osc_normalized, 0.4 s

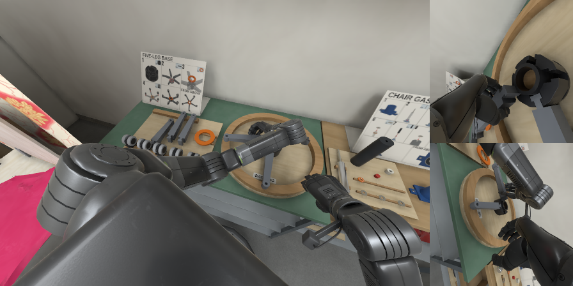R 368 -99 168, 35 -24 -91, 57 82 0, 42, tips 15 18 124, 21 75 125, 4 75 125, -12 76 122, -27 78 110. L 519 178 86, -27 36 -89, -81 -59 1, 27, tips 16 -27 124, 23 -69 125, 4 -69 125, -12 -68 122, -28 -66 110. Base. Head 39 52. Camera 54 46 652, 47 38 -80, 63 -78 -1

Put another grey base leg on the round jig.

[0.000, 0.000, 0.000, 0.000, 0.000, 0.000, 0.13, 0.000, 0.000, 0.000, 0.000, 0.000, 0.000, 0.000, 0.000, 0.000, 0.000, 0.000, 0.000, 0.000, 0.000, 0.000, -0.003, -0.004, -0.052, 0.000, 0.000, 0.000, 0.74, 0.000, 0.000, 0.000, -0.003, 0.006, -0.006, 0.000, 0.000, 0.000, 0.000, 0.000, 0.000, 0.000, 0.000, 0.000, 0.000, 0.000, 0.000, 0.000, 0.000]
